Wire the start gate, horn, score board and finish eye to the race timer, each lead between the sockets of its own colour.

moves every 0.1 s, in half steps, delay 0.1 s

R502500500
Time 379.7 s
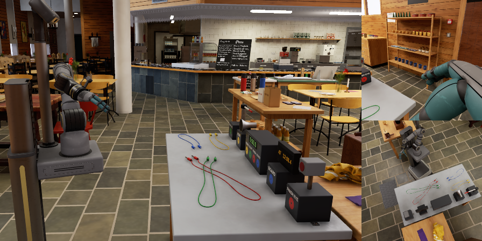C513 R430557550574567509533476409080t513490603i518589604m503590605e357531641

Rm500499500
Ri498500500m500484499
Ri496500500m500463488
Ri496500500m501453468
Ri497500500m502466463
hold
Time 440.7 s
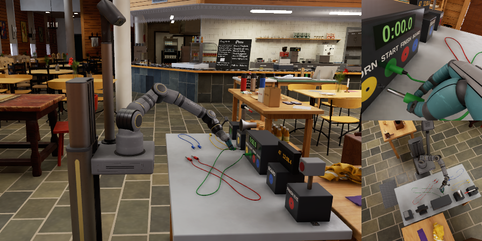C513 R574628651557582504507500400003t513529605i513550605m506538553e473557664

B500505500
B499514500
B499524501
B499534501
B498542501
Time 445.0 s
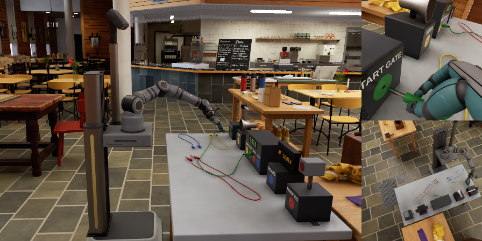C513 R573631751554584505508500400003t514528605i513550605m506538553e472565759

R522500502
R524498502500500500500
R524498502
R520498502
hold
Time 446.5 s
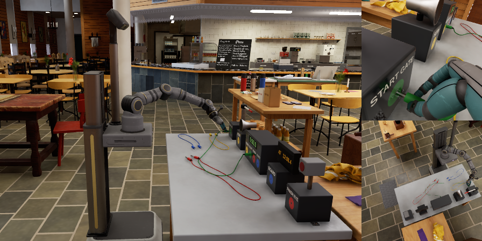C513 R579631752554584504508500400003t513529605i513550606m506538553e477569756

Rt500498500i500502500
Rt501498500
Rt500495500i499504499m500500501
R498498498500500498500t500496500m500501503
R496498498499500494500i500502500m500499504
R490500499500500482500i500501500m499498506
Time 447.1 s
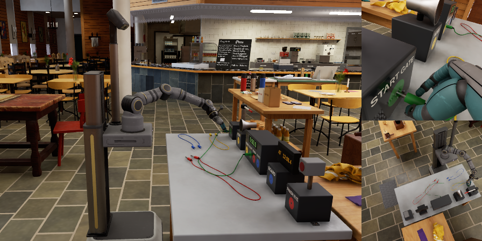C513 R579631752555583504508500400011t513523605i512556605m506538555e476569757

R484502498503502468500m499499504
R476504498504502455500m500501503
R472508497505502447500t499500500m500500502
R471512495505502443500m500500502e416566564
R473514494505500445500e419594558
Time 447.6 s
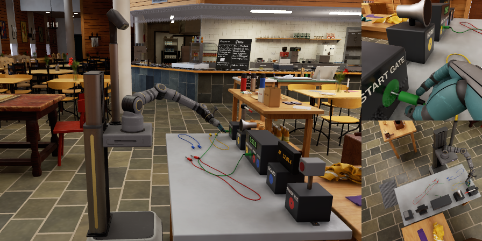C513 R575632751576565505507500400011t513523605i513556605m505537560e465572767

R482508498504500457500m500500502
hold
hold
R500498498
hold
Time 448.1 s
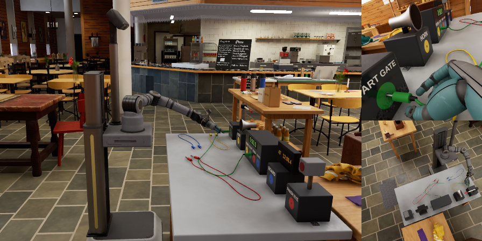C513 R573632751586550506507500400011t512523605i513556605m505537562e457582772

hold
Rt500506500i500495500
R502498496
Rt500506500i500495500
Rt500505500i500495500
Rt500505500i500495500
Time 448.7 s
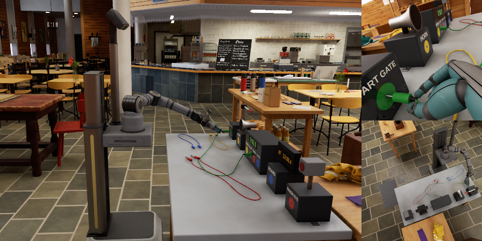C513 R573632751586550506507500400001t512529605i513550606m505537562e457582772

R500500498t500505500i501495500
Rt500506500i501494500
Rt500507500i500499500
Rt500508499
Rt501509497i501490497
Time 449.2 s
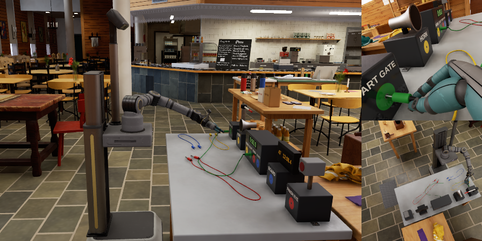C513 R573632751586550506507500400000t512533606i513549607m505537562e457582772

Rt502518493i503480493m500500498
Rt503524490i505473489m500500497
R502498500t503526489i504472487
R504496502m500500497
R506496501
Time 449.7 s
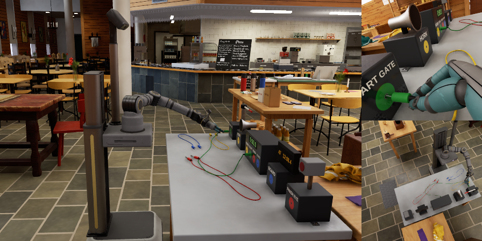C513 R573632751586550506507500400000t511534605i514546606m505537559e457582772

R508496499m500500497
R508498499
Rm500500497
hold
Rm500500498
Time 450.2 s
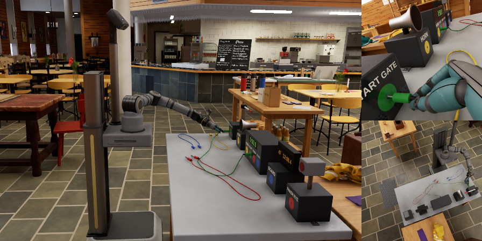C513 R574632751586550506507500400000t511534605i514546606m505537555e457582771

Rm500500498
R504498500500498500500m500501498
hold
hold
R506500501
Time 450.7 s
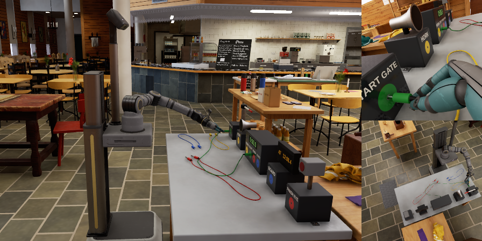C513 R574632751586550506507500400000t511534605i514546606m505538553e457582771

R508500503
R516500504
R525500506
R533500505
R539500504i505475488
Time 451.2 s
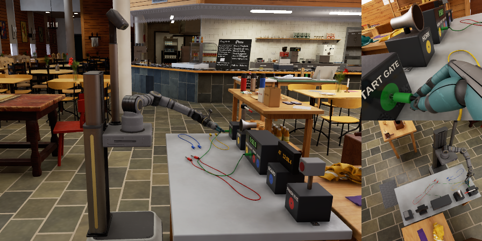C513 R575632752586550506507500400000t510534605i514545606m505538553e459583770

R539500504500498500500e523534486
R533498505e515532489
R525498506
R523498506
R516498504
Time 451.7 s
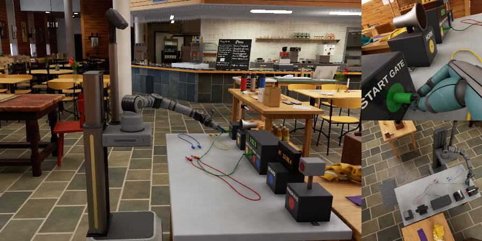C513 R578632752586551505506500400000t510535605i514545606m505538553e461587769

R508498503
R500498502
R496498500
R496498500
hold
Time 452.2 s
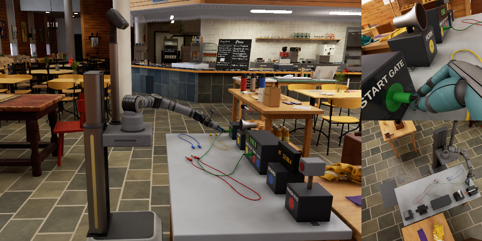C513 R577632752586550506507500400000t510535605i514545606m505538553e460587770

hold
R498498500
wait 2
R500498500
Rt504516493i503484493m500499502
R500498498t503499498i500500498m500498506
Rt503486499i499512499m500499506
Rt502484500i499513499
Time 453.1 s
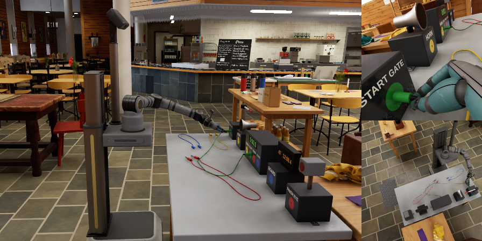C513 R577632752586550506507500400000t511534604i513547606m505536557e459587770

Rt501485500i499513500m500500502
R498494498t501494500i500505500m500500502
R492486499t500499500
R478470496m500500502
R463456495500496502500m500500502
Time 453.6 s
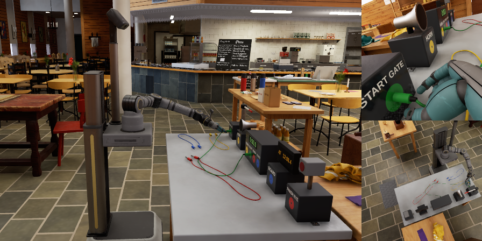C513 R576631752586550506508500400016t513519604i513559605m505536560e458585771

R455448492499480506500
R455448488499462510500
R466458485496440516500
R479470486494424521500
R491482487490412523500
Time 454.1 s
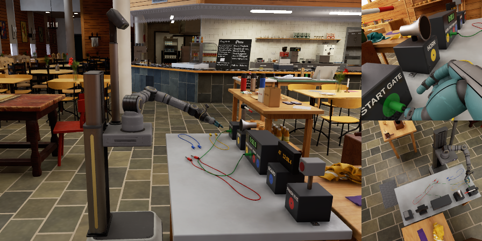C513 R569622751580556524529500404015t513520604i513559605m505536562e451567772

R495490490488406523500e569350401
R497494494486402519500
R498496496484400518500
R500500498481400516500e581436382
R502504496479400514500
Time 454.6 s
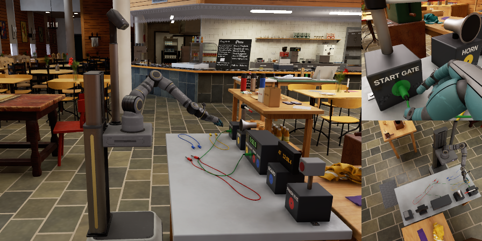C513 R567621750544569557580499439015t513520604i513559605m505536562e465543752

R502512496477402510500
R499520494477406508500e567526446
R499524492478420506500e557538467
R497524492482438504500
R499516492488462503500
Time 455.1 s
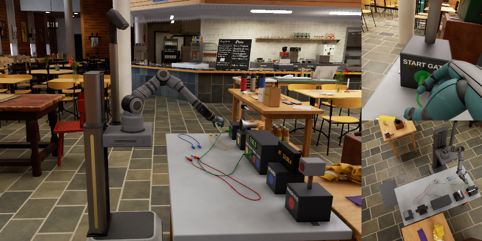C513 R566624750502580560600499497015t513520604i513559605m505536562e477546741

hold
hold
R500500498500498500500
hold
hold
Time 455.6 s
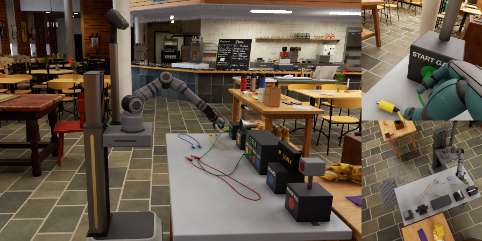C513 R565626750494582557600501509015t513520604i513559605m505536562e479548740

R501502512502498500500
R501506528502496500500
R499516550502492500500
R498526564500490498500
R497540558500490498500
R498554542
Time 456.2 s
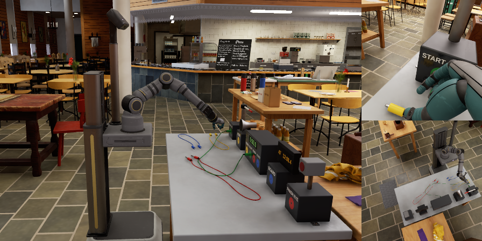C513 R565629757492582557599500514015t513520604i513559605m505536562e480551742

R498556526
R499554512
R500542504
R500528500
R500516498
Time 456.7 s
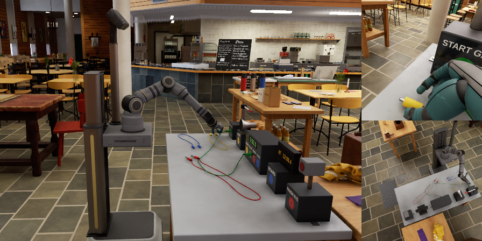C513 R565639762491582557599500516015t513520604i513559605m505536562e482556743

hold
hold
hold
Rt500503500i500498500
Rt500505500i500496500
hold
